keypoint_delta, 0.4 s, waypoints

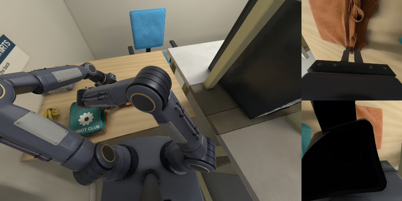R -190 538 320, 34 84 42, 86 -46 23, 14. L -227 538 444, 39 88 28, -86 46 -23, 15. Base. Head -5 58. Camera 586, 0 85 53, 100 0 0

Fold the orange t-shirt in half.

R498498499495502498503499500 L501497500491504499500502501 B501499500 E499499
